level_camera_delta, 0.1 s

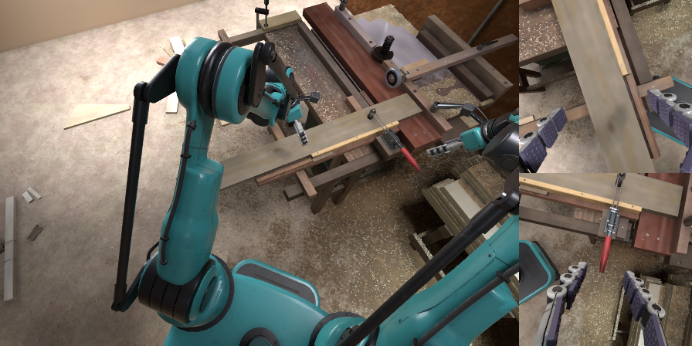R 550 725 453, -13 94 32, 92 0 40, 58. L 133 796 573, 32 95 5, 28 -5 -96, 116. Camera 1766, 0 89 45, 100 0 0

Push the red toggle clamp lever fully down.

R501496500501500500540 L500496501500500500500
